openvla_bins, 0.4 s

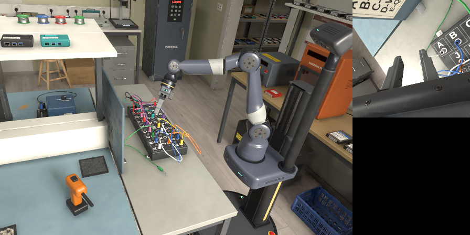R -94 -30 1299, -39 92 3, -6 -6 100, 30. Base. Camera 924, 12 -85 -52

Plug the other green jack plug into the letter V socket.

127 140 106 117 175 99 70 128 128 128
